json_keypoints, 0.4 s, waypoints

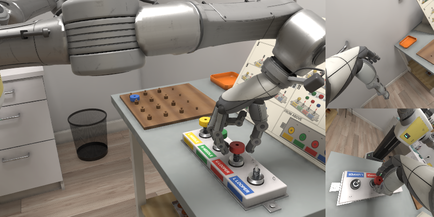R 643 -391 885, 1 2 -100, -92 40 0, 31, tips 15 27 134, 26 74 135, 7 74 135, -11 43 72. L 584 338 1087, 0 0 -100, -100 0 0, 104, tips 9 10 133, 25 -112 135, 6 -113 135, -11 -113 131. Base. Camera 381 -900 1222, 20 89 -41, 97 -24 -4
{"right": {"points": [641.4, -393.2, 1005.1, 666.5, -400.8, 885.2, 619.7, -380.5, 885.0], "thumb": [14.7, 27.1, 134.5], "index": [25.7, 74.4, 135.4], "middle": [6.7, 74.2, 135.5], "ring": [-10.6, 43.0, 71.5]}, "left": {"points": [584.4, 338.3, 1206.8, 522.2, 338.1, 1087.0, 645.9, 338.3, 1086.6], "thumb": [8.8, 10.0, 133.1], "index": [24.9, -112.4, 134.9], "middle": [6.5, -112.6, 135.3], "ring": [-11.3, -113.3, 131.3]}, "base": [0.0, 0.0, 0.000]}

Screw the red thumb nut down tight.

{"right": {"points": [642.8, -391.3, 1006.5, 668.8, -391.2, 886.6, 617.6, -390.2, 886.4], "thumb": [14.5, 27.2, 134.5], "index": [25.6, 74.3, 135.4], "ring": [-10.6, 43.0, 71.6]}, "left": {"points": [583.9, 338.8, 1206.8, 521.9, 338.6, 1086.9, 645.6, 338.7, 1086.7]}, "base": [0.1, -0.1, 0.000]}
